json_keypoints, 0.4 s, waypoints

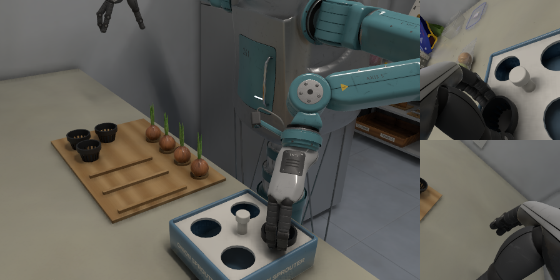R 442 -275 1114, 0 0 -100, 100 0 0, 96, tips 15 -12 123, 21 106 124, 4 106 125. L 389 520 921, 0 0 -100, -67 -75 0, 54, tips 16 -11 124, 21 -81 125, 4 -80 125. Base. Camera 716 949 1345, -38 -81 -44, -91 42 1
{"right": {"points": [442.0, -274.6, 1234.4, 384.0, -274.6, 1114.4, 500.0, -274.6, 1114.4], "thumb": [15.0, -12.0, 123.1], "index": [21.2, 105.6, 124.3], "middle": [4.0, 106.3, 125.3]}, "left": {"points": [389.3, 519.9, 1040.8, 364.8, 492.1, 920.8, 414.2, 547.5, 920.8], "thumb": [15.5, -11.3, 124.3], "index": [21.0, -81.2, 125.3], "middle": [4.0, -80.1, 125.2]}, "base": [0.0, 0.0, 0.000]}

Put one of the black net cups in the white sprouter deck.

{"left": {"points": [389.5, 519.2, 1048.6, 362.2, 488.2, 928.6, 417.2, 549.9, 928.6], "thumb": [15.4, -6.6, 124.3], "index": [21.2, -86.2, 125.3], "middle": [4.0, -85.6, 125.2]}, "base": [-0.1, 0.0, 0.000]}
